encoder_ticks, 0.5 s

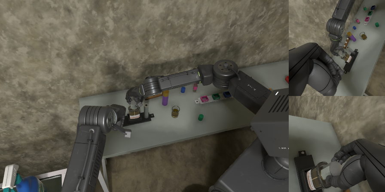R joints 86 17 -97 76 57 -58 60, 640 -10 1027, 0 1 -100, 98 18 0, 26, tips 13 19 104, 20 57 105, 5 59 105, -9 36 47, -18 35 43. L joints 132 62 -111 112 120 -62 -10, 458 186 1255, 0 0 -100, -54 84 0, 0, tips 17 -37 67, 14 -40 105, 5 -37 63, -8 -34 56, -18 -33 50. Torso joints 816. Base. Camera 106 391 1902, 47 -42 -78, -66 -75 0
3027,2244,942,2910,2694,1386,2730,26,13,19,104,20,57,105,5,59,105,-9,36,47,-18,35,43,3549,2757,783,3326,3408,1348,1930,0,17,-37,67,14,-40,105,5,-37,63,-8,-34,56,-18,-33,50,816,0,0,2048

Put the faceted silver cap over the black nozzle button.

3026,2245,942,2910,2694,1387,2730,30,13,17,105,20,60,105,5,61,105,-9,35,47,-18,35,43,3549,2757,783,3326,3408,1348,1930,0,17,-37,67,14,-41,106,5,-37,64,-8,-34,56,-18,-33,50,815,0,0,2048
